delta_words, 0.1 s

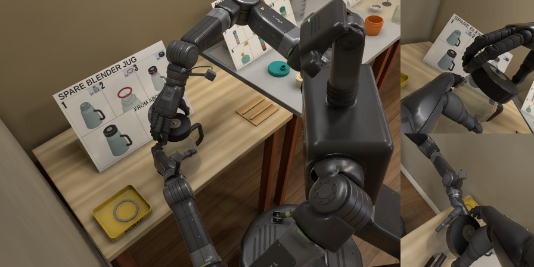R -132 752 699, 1 100 1, -52 1 -86, 96, tips 15 -19 120, 21 113 120, 3 113 122, -13 114 118, -27 105 102. L -140 840 693, 36 36 86, 92 0 -39, 96, tips 15 13 123, 21 -106 124, 4 -105 126, -12 -106 122, -29 -96 107. Base. Camera 940, -6 75 66, 100 8 0

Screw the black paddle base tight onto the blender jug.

R away 2 ccw 26 close 1t500500499i500500500l499503497 L right 1 away 1 tipaway 0 close 7t499465505i500516504m501516501r501507502l499500501 B500500500
